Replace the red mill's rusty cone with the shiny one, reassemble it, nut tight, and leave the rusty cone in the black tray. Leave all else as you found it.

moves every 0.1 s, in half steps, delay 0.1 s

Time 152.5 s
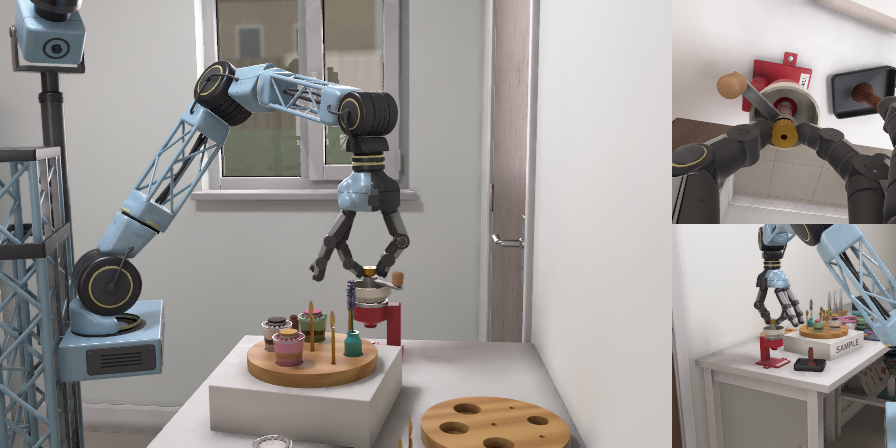C508 R515565554500600500400500505018t500478675i530594677m500520677r470602674e441482643

hold
R501498496500500500500t500520492m500470486r500504497
R501498496500504500500t500506498m500491497r500502499
R501496496500506500500t500499500m500499500r500501500
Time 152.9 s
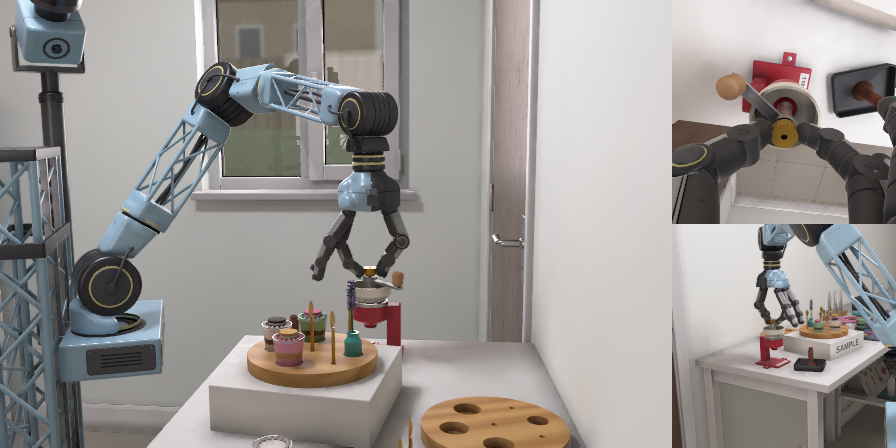C508 R515565554500600500400500506019t500478675i530594677m500521678r470601675e441482643

Rm500499500
Rt500499500m500499500
Rt500499500m500499499
Rt500496500i500506497m500503499r500504497
Rt500492500i500515492m500506499r500511493
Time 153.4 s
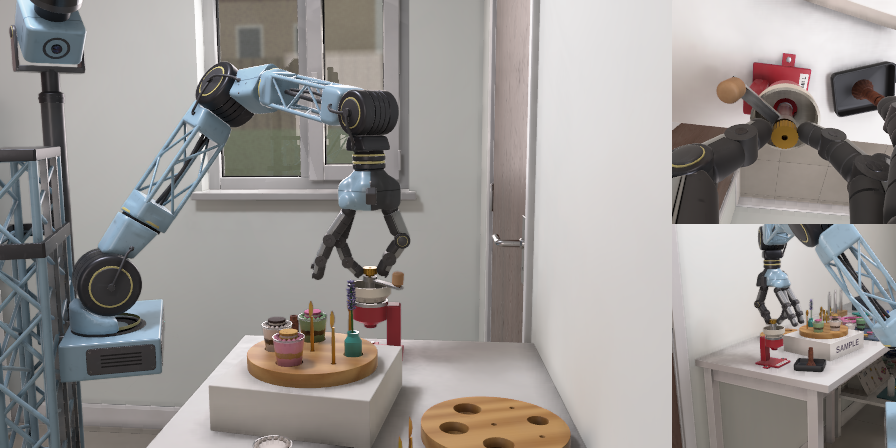C508 R515565554500600500400500508023t500476675i530594677m500523678r470602674e441483643

R500500500500496500500i500519489m500507499r500516489
R500500500500476500500t500496500i500518489m500504500r500516488
R500500500500452500500i500516489m500501501r500511491
R498500499498426499500i500511491r500505496
